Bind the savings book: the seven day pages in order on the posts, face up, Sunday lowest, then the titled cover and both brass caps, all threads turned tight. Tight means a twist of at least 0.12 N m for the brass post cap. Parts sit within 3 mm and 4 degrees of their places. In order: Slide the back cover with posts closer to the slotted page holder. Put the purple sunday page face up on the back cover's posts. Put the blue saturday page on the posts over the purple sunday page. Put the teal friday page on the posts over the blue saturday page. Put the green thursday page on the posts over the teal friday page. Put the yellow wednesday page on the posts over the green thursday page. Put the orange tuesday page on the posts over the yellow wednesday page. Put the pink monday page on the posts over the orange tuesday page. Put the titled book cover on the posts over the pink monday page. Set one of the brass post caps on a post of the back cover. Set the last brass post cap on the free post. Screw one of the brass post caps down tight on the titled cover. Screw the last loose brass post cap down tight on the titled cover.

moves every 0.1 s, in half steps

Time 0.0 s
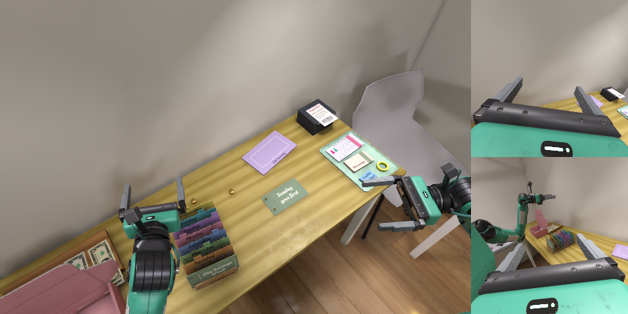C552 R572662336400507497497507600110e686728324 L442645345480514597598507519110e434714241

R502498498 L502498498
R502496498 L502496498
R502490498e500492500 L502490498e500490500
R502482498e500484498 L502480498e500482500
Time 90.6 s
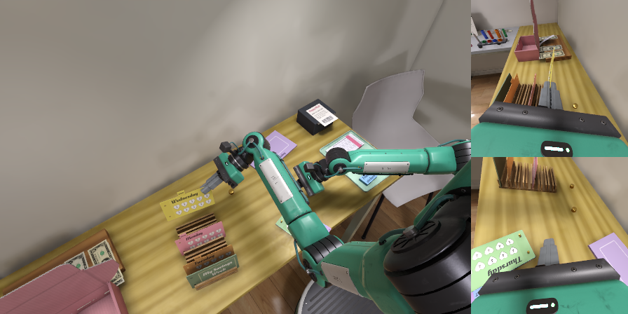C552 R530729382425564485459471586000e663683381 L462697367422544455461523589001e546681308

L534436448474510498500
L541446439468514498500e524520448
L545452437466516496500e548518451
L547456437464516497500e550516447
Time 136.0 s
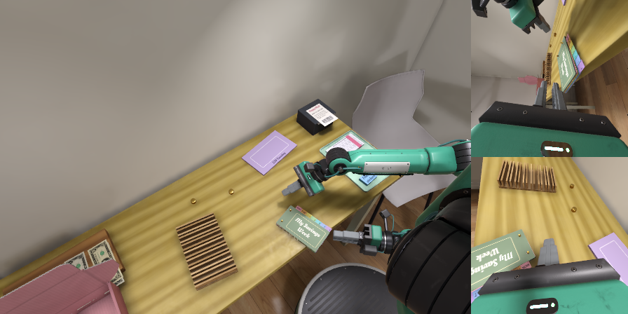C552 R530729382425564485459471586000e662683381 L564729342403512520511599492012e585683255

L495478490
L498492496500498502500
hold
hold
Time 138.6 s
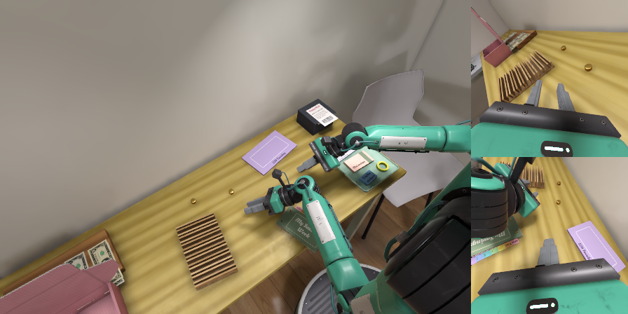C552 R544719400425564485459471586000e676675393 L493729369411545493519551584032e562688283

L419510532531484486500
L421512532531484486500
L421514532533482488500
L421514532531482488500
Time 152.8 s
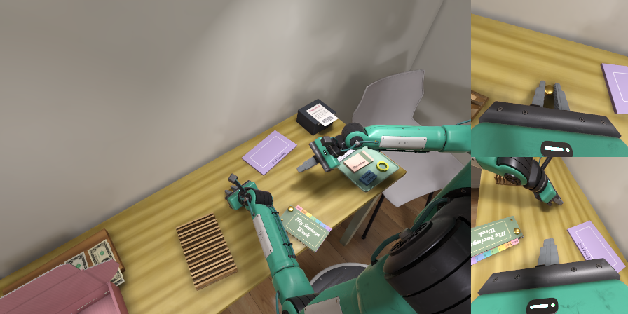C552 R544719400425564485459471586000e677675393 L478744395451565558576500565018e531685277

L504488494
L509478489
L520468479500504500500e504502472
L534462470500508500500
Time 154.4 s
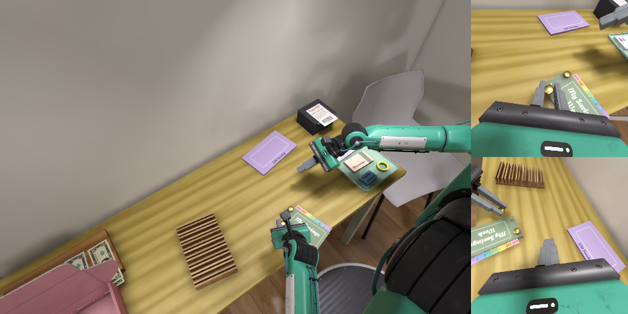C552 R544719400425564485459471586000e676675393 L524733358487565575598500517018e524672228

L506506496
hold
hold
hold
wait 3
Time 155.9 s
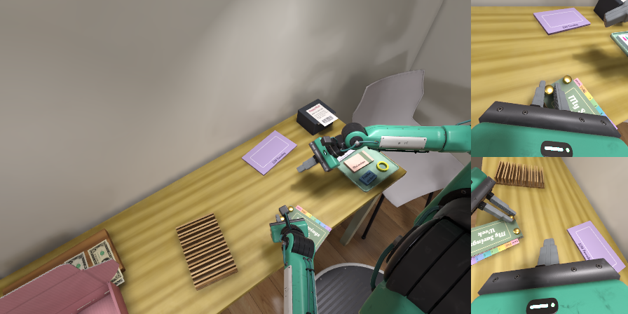C552 R544719400425564485459471586000e676675393 L525738365488565575599500516018e524676235

L502508500
L502508500
L502512500
L502514502
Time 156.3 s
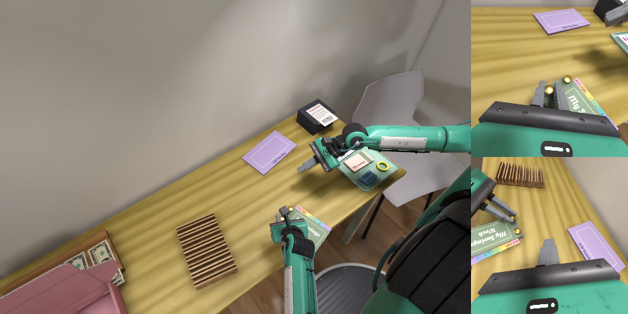C552 R544719400425564485459471586000e676675393 L525739365488564576599500516018e525676235

hold
hold
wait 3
L500508500
L500504498
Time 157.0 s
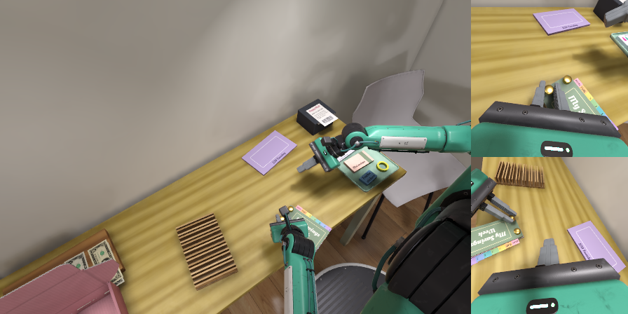C552 R544719400425564485459471586000e676675394 L525739365488565575599500516018e524676235

L500502496
L500498496
L500500496
L502502496
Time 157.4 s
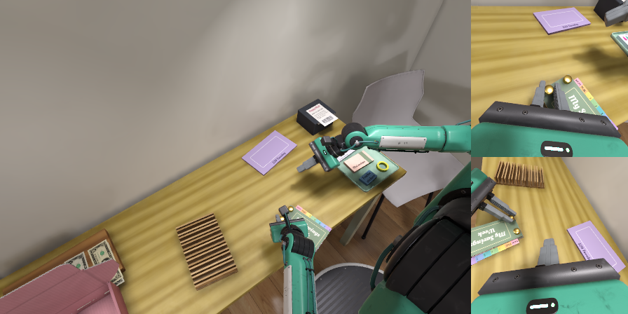C552 R544719400425564485459471586000e676675394 L525738365488565575599500516018e524676235

L502504496
L502508496
L502510496
L502512496
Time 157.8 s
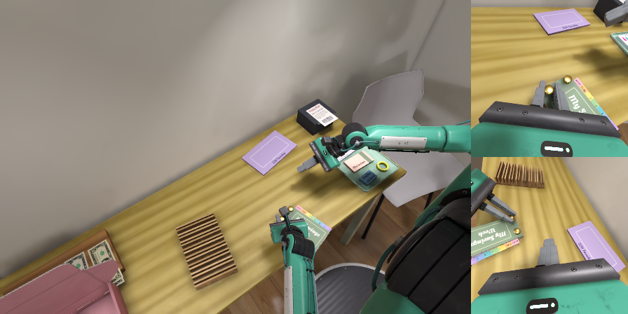C552 R544719400425564485459471586000e676675394 L525738365488564576599500516018e525676235

hold
hold
hold
hold
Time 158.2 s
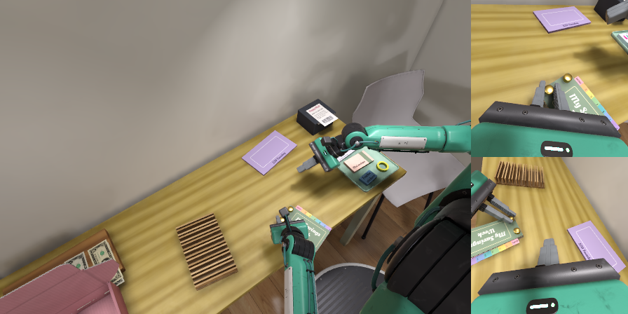C552 R544719400425564485459471586000e676675394 L525740364488565575599500516018e525676235

hold
hold
L502498498500500500500
hold
hold
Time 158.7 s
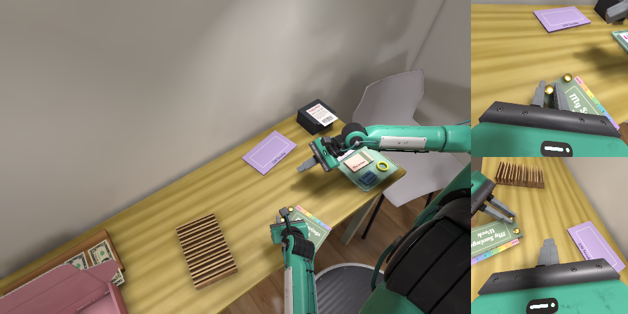C552 R544719400425564485459471586000e676675394 L525740364488565575599500516018e525676235

hold
L500498500500500500518
hold
hold
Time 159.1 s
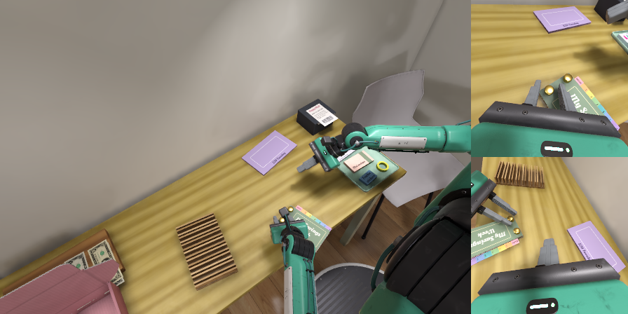C552 R544719400425564485459471586000e676675393 L525740364488565575599500516036e525676235

hold
hold
R503502488500496502500 L502502498492500499500
R506506474502492504500 L502504498484500499500
R512512451502486506500 L500502500476500496500
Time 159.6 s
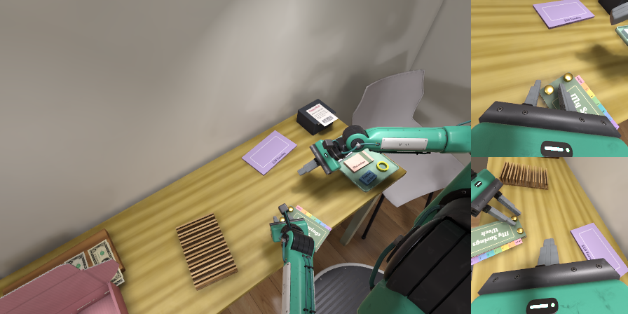C552 R544720397424563483457470585000e677675393 L525740364489569571599500516036e522675237

R515518425501478508500 L500502498470500496500
R519526407501472510500 L500500494464500495500
R522528395501468512500 L502498494462502493500
R522528393503468514500 L502500496462502493500e447490562
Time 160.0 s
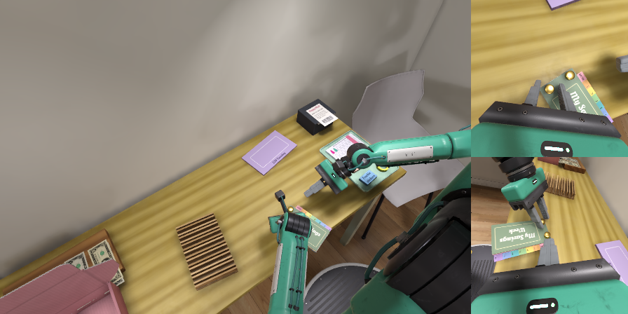C552 R548726375425557467441464573000e680675392 L525740364493587548599500515036e513675246

R524530391503466514500 L500500496460500493500
R521530401501470512500 L498500494460500495500
R518528419501474510500 L500502494462500495500
R514530439502480506500 L500502494462500495500
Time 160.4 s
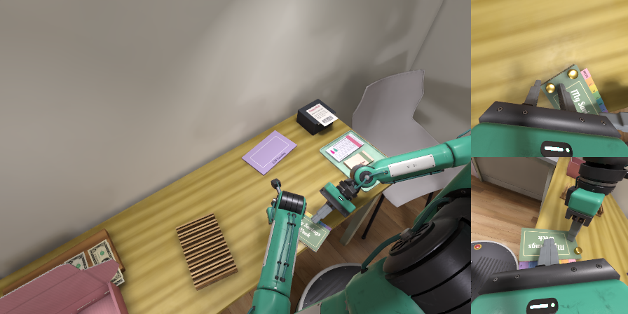C552 R552732357428551453431458560000e680676390 L525741363496597524599500516036e506674260

R509528461502488504500 L500500496464500493500
R505524480500494502500 L502500496470500494500
R503516492 L500500496478498496500
L500498498488462497500
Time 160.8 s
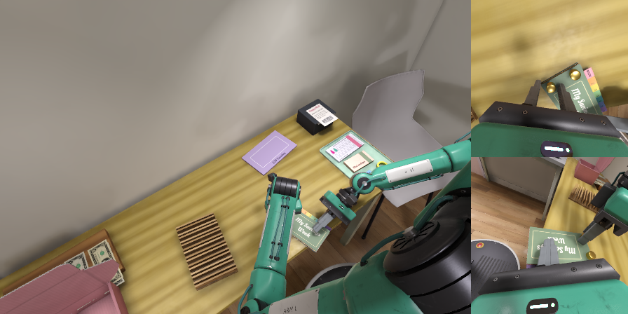C552 R553738351430550449429457555000e678678388 L524741362500600501598499520036e506674271

L500498498496418500500e548528499
R502498500 L502498498498396500500
L502498498500392500500
L500498500500392500500e575530495
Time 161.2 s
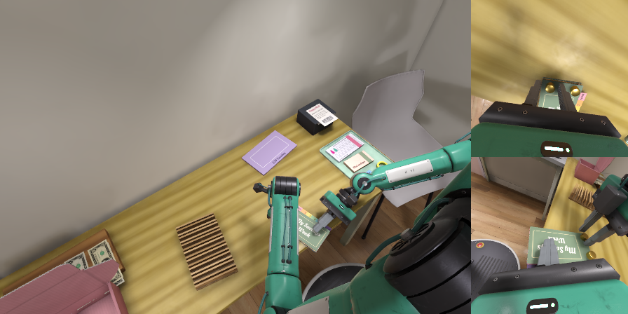C552 R553738352430550449429457555000e678678388 L525741362501600500555500583036e517681270

L500500500500392500500
L500500500500392502500
L498498500500392502500e584524508
L500498500500394500500
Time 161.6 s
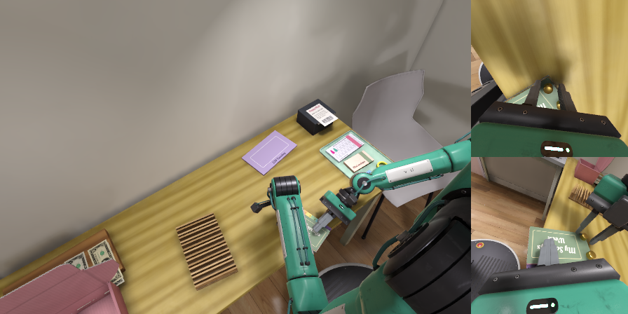C552 R553738352430550449429457555000e678678388 L525741362501600500476500597036e535686270

L500498498500392500500
L500498500500392500500
L500498500500392500500e592506529
L500498500500392502500
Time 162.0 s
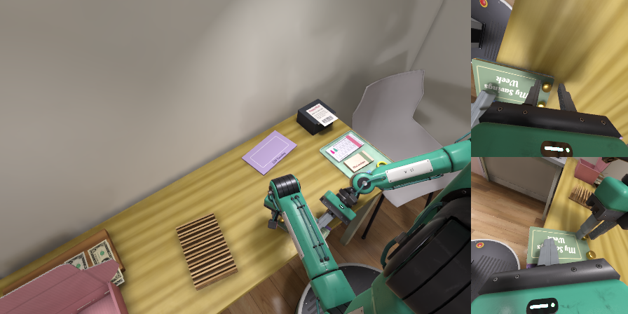C552 R553738352430550449429457555000e678678388 L525741362501600500412500548036e555689274

L500498498500390502500
L500498498500392500500
L498498498500394500500e554492532
L500498498500394500500e523496516
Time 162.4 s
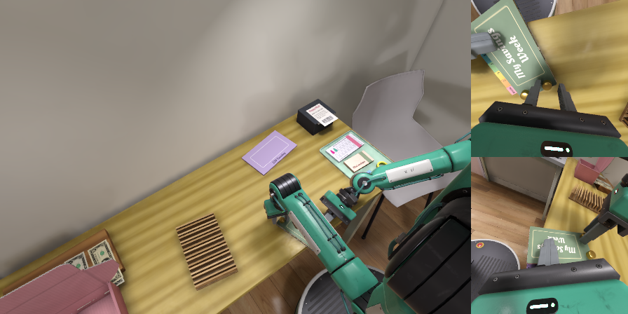C552 R554738352430550449429457555000e678678388 L525741362500600500403500477036e571688281

L500498498500392500500e498500502
L500498498502392500500e492502497
L498498498502392500500e498500502
L500498498500392500500e494500502
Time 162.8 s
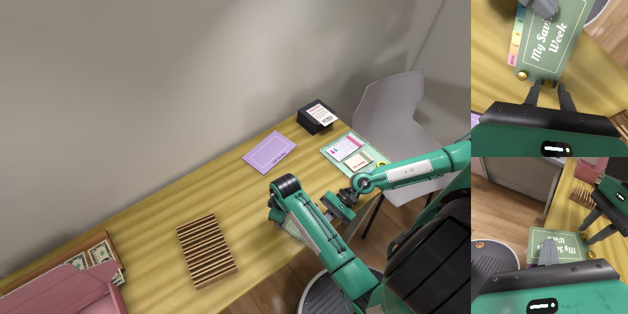C552 R553738352430550449429457555000e678678388 L525741362500600500461500408036e572688281

L502498500500392498500e494500502
L500500500502392498500e502500504
L500500498502390500500e504500504
L500498498500392500500e498500500
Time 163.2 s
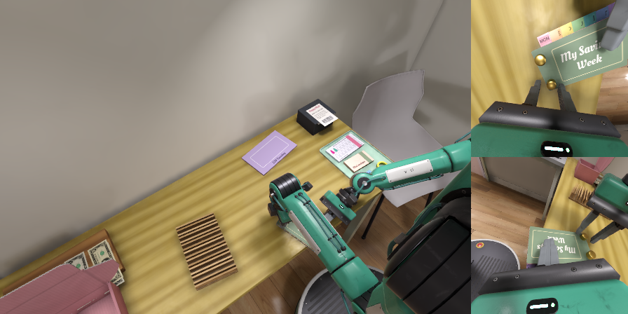C552 R553738352430550449429457555000e678678388 L525741362500600500541500409036e572688282

L500498498500392500500e498500502
L500498498502390500500e494500500
L502500498502394498500e496500498
L500498498500428498500e498500502
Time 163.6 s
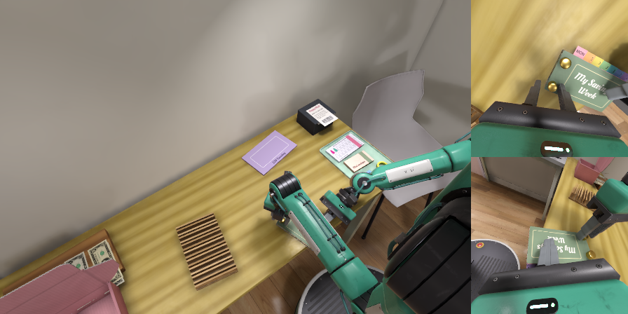C552 R553738352430550449429457555000e678678388 L525741362500600500593499464036e571688281

L500498498500474500500
hold
L500500498500500500500
hold
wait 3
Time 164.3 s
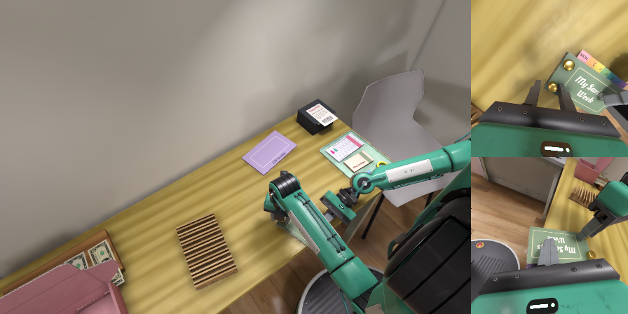C552 R553738352430550449429457555000e678678388 L525741362500600500595499470036e571688282

R500502498 L508496499
R502504498 L512496497
R504508498 L508496497
R504510500 L502498498500500500464
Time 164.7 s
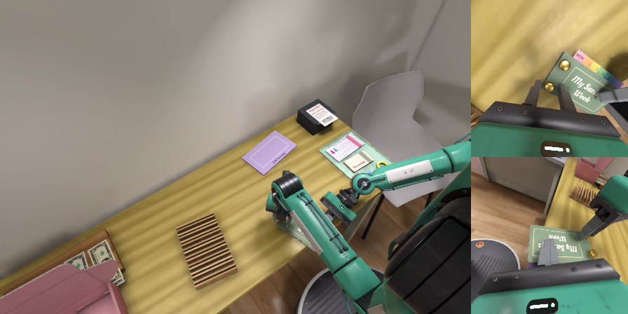C552 R554739352430550449429457555000e678678387 L526741362500600499595500469036e573687281

R502508500
R502506500 L500498498502508500500
L500498498502546500500
L502500498500586500500e426510467
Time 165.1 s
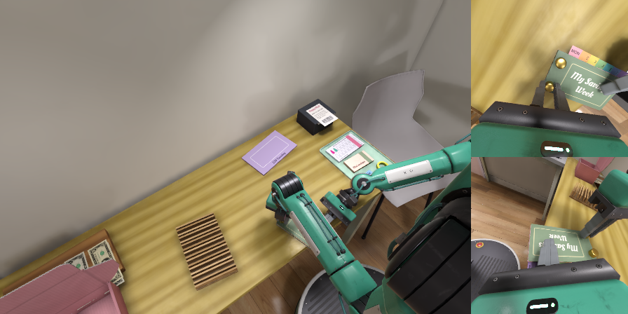C552 R554740352430549449429457556000e678678387 L526741362500600500589500455018e570688279

L502500498500604502500
L500500498500610502500
L502500498500610502500
L502500498500610502500e405492477
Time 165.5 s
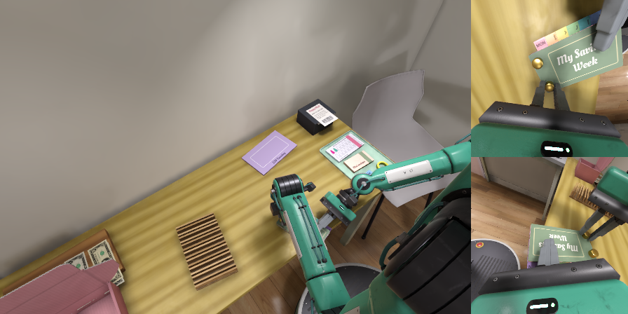C552 R554740352430549449429457556000e678678387 L526741362500600500519500402018e550689272

L502500498500608500500
L502500498500608500500
L502502498500608500500
L502502498500606500500
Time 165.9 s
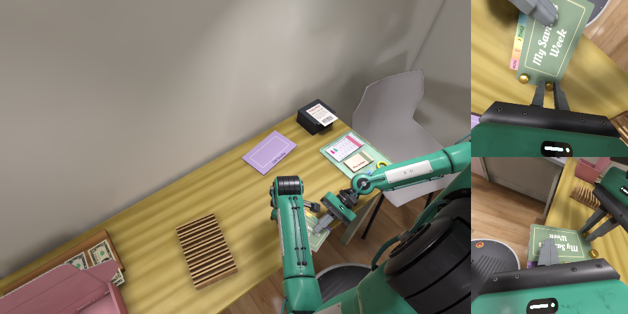C552 R554740352430549449429457556000e678678387 L526740362500600500441500419018e531685269

L502502496500610502500
L502502496500610502500
L504502496500608500500
L504502496498608502500
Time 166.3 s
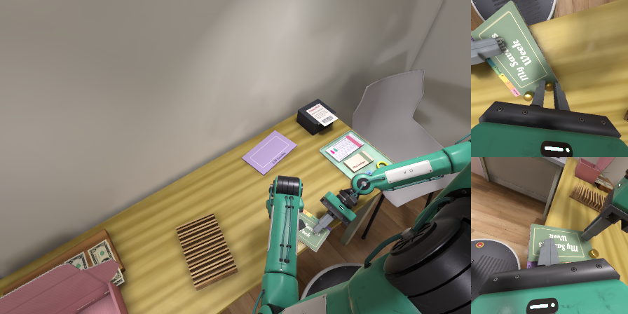C552 R554740352430549449429457556000e678678387 L526740362500600501400500490018e514679270

L504502496500608502500
L504504496500608502500
L504504496500608502500
L506504496500608502500
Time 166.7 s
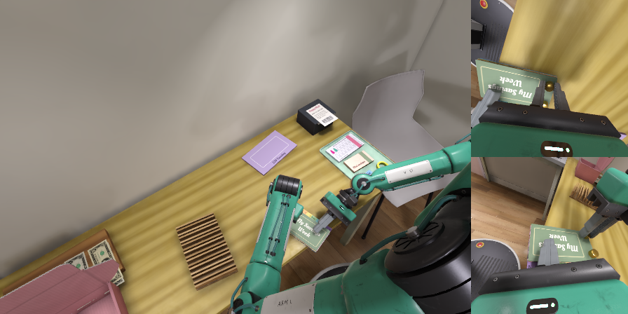C552 R554740352430549449429457555000e678678387 L526740362500600501419500558018e501671274

L506504496500608502500
L506504494500608502500
L506504494500608502500
L506504494500610500500
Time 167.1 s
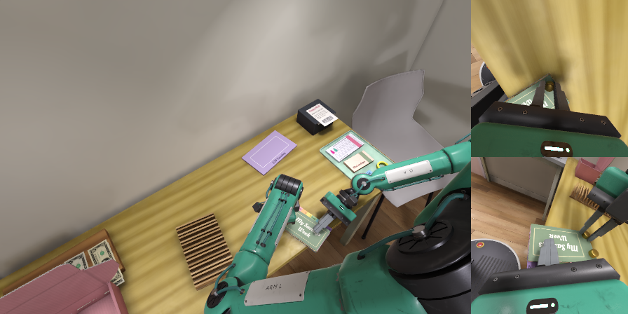C552 R554740352430549448429457555000e678678387 L526740362500600501499499600018e491664279

L506504494500610500500
L506504494500608500500
L506504494498608500500
L506506494498608500500
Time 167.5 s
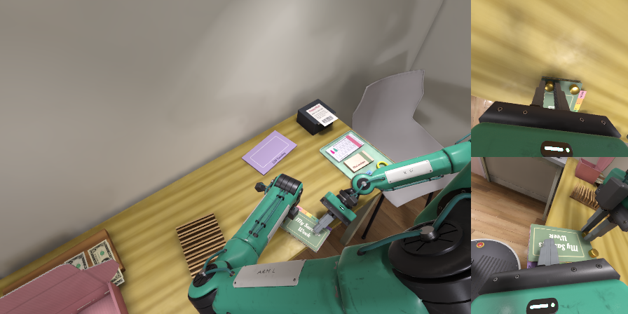C552 R554740352430549448429457555000e678678387 L526740362500600501573499568018e484656285

L506506494500608500500
L506506494500600502500
L506506494498562502500
L506506494498524500500
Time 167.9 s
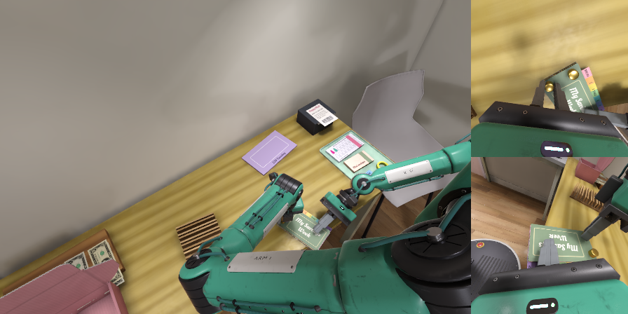C552 R554740352430549448429457555000e678678387 L526740362500600501599500517018e480650290

hold
hold
L500498498500500500500
hold
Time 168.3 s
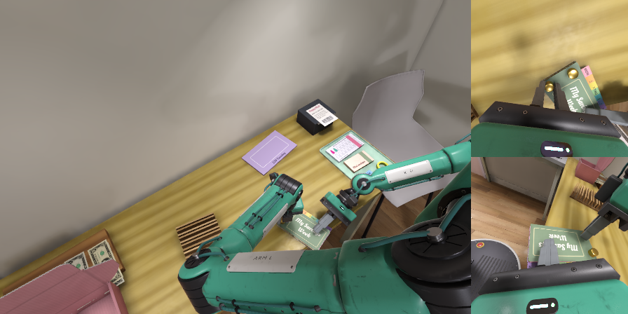C552 R554740352430549448429457555000e678678387 L526740362500600500599500515018e480649290

hold
hold
L502498502500500500514
hold
hold
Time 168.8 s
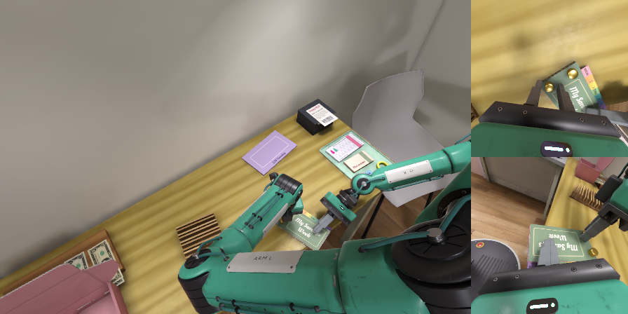C552 R554740352430550448429457555000e678678387 L526740362500600500599500515032e480649290

hold
L502500500500496500500
L504502498500460500500
L506504494498418500500
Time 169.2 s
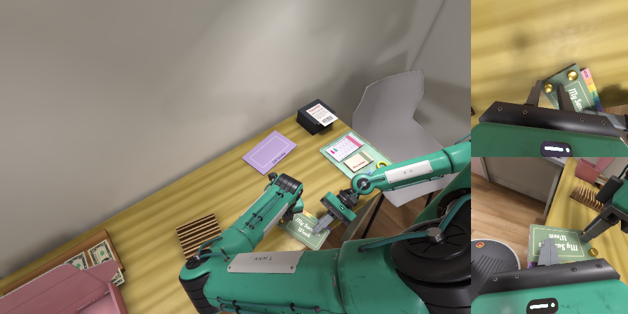C552 R554740352430550448429457555000e678678387 L526740362500600500598500520032e481651289

L504504494500396500500
L502500498500392500500
L500498500500390500500
L500500500500392500500
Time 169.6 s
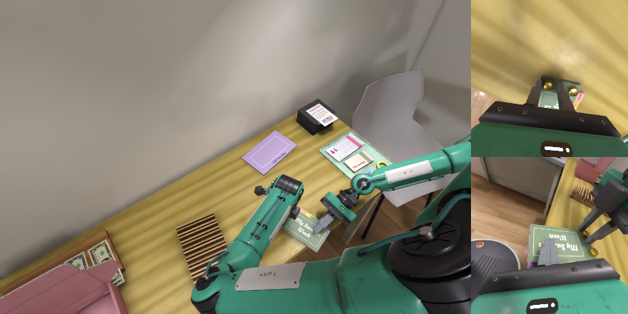C552 R554740352430550449429457555000e678678387 L526741362500600500546500589032e487658283

L500500500500394500500
L502498500500392500500
L502498500500390500500
L502498500500392500500
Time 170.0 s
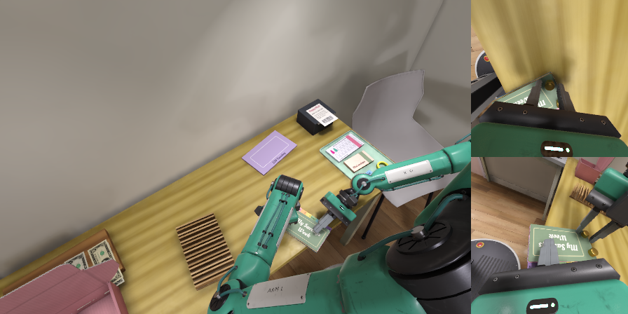C552 R554740352430550449429457555000e678678387 L526741362500600500476500597032e494666277

L500500500500392500500
L502500500500392500500
L500498500500392500500
L500498500500392500500
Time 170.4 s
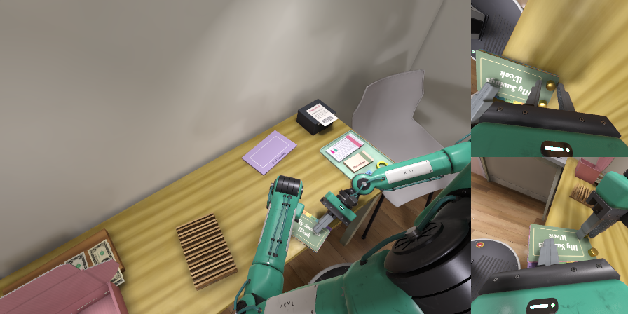C552 R554740352430550449429457555000e678678387 L526741362500600500412500547032e504674273

L500498500500392500500
L502498500500392500500
L502498500500392500500
L500500500500392500500
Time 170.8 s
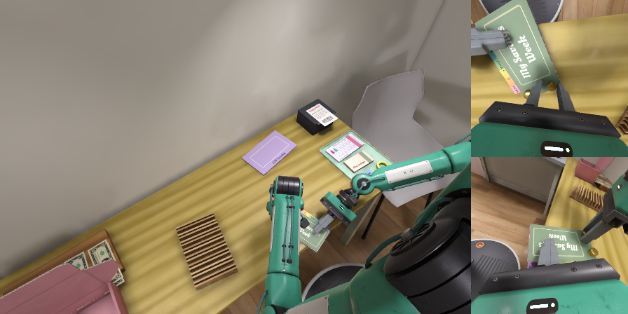C552 R554740352430549449429457555000e678678387 L526741362500600500405500468032e518681270

L500500500500390500500e570526497
L500498500500392500500
L500498500500394500500
L500498498500392500500
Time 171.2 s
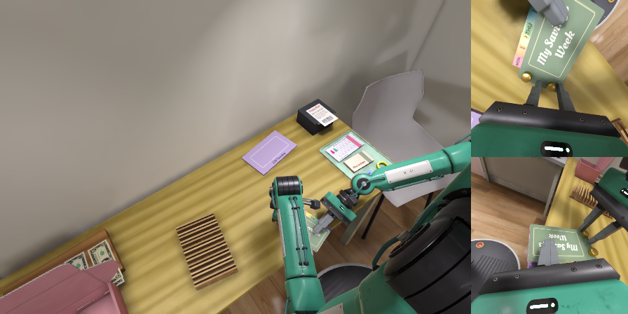C552 R554740352430549449429457556000e678678387 L526741362501600500470500405032e535686270

L500498498500392502500
L500498500500392502500e585510520
L500498500500392500500
L498498500500392500500
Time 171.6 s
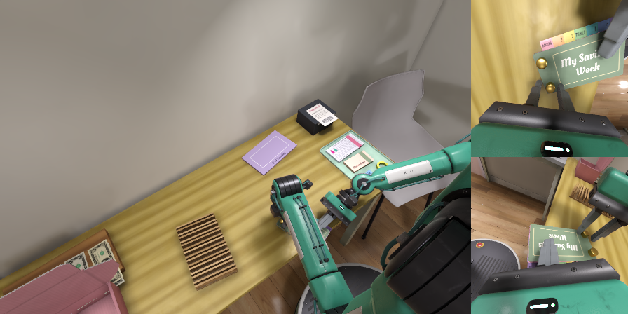C552 R554740352430549449429457556000e678678387 L526741362501600500550499414032e555689274

L498498500500392500500e586496534
L500498500500396502500
L500498500500430502500
hold
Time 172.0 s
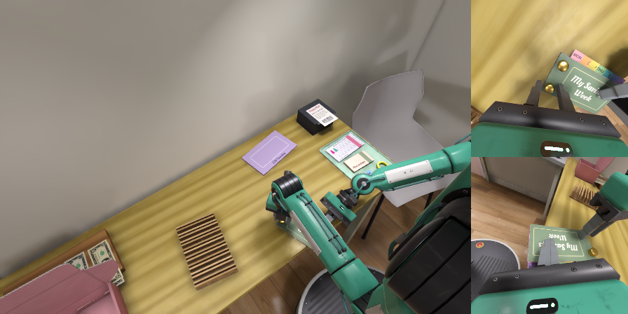C552 R554740352430549449429457556000e678678387 L527741362501600499594499465032e572687281

hold
L498498498502500500500
hold
L500500498500500500467
